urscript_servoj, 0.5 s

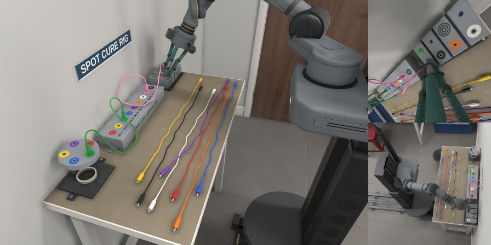R joints 60 -44 53 86 35 34 -62, 671 -184 77, 39 24 -89, 6 -97 -23, 20. Torso joints 769. Base. Camera 234 837 632, 26 -75 -61, -95 -32 -1
servoj([1.0405, -0.7612, 0.9257, 1.4932, 0.6124, 0.5886, -1.0827])
rq_move(216)
set_torso([0.769])
set_base([0.000, 0.000, 0.0000])

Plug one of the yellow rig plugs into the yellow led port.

servoj([1.0536, -0.7670, 0.8892, 1.5186, 0.6032, 0.6014, -1.0842])
rq_move(207)
